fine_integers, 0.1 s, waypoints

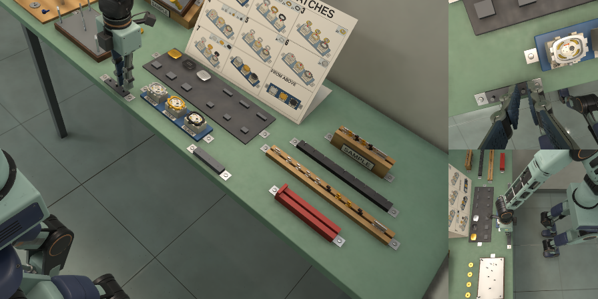R 467 148 864, 0 0 -100, 1 -100 0, 15. Base. Camera -3 -536 1616, 51 36 -78, 67 -73 11
46747,14790,86385,31400,81,30,1463,0,0,0

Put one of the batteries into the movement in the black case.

46662,15037,85403,31401,96,45,1463,6,6,0
